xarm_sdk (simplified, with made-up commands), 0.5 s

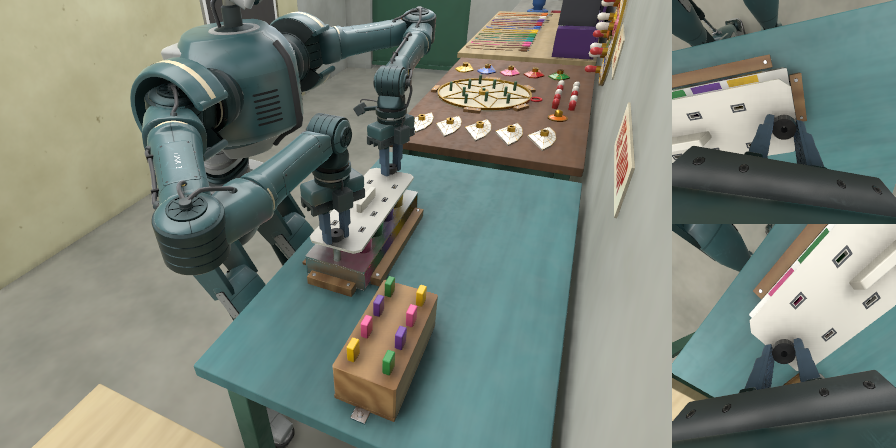R 310 -151 113, 0 1 -100, 54 84 1, 28. L 316 144 112, 1 1 -100, 42 91 1, 28. Base. Camera 645 -785 627, -38 73 -57, 90 43 -5
right.set_servo_cartesian([310.0, -151.2, 113.2, 179.7, -0.4, 147.2])
right.set_gripper_position(219)
left.set_servo_cartesian([315.5, 144.3, 112.4, 179.4, 0.5, 155.3])
left.set_gripper_position(219)
base.move(0.0, 0.0, 0.0)

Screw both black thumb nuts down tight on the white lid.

right.set_servo_cartesian([310.3, -150.9, 114.0, 180.3, -0.6, 99.1])
right.set_gripper_position(182)
left.set_servo_cartesian([314.5, 144.4, 112.3, 179.3, -0.5, 107.0])
left.set_gripper_position(182)
